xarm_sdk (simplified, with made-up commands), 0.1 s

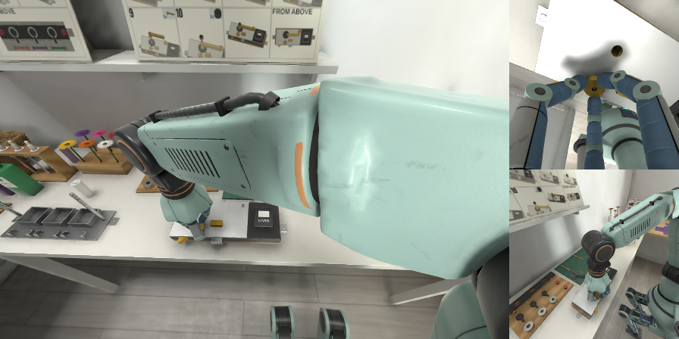R 294 363 72, 0 0 -100, -4 -100 0, 20, tips 0 -18 148, 17 3 146, -17 10 148. Base. Head 3 45. Camera 104 214 468, 70 3 -71, 5 -100 0
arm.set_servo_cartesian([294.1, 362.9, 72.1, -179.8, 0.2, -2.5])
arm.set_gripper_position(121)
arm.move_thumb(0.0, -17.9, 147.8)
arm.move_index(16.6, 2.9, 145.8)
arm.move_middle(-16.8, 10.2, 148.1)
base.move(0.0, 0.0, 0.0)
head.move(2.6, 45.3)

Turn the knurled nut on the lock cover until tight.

arm.set_servo_cartesian([293.1, 361.8, 77.6, -180.4, 0.1, -14.0])
arm.set_gripper_position(83)
arm.move_thumb(0.0, -15.4, 146.8)
arm.move_index(12.7, 7.5, 146.2)
arm.move_middle(-13.2, 5.9, 146.1)
base.move(-0.1, 0.1, 0.0)
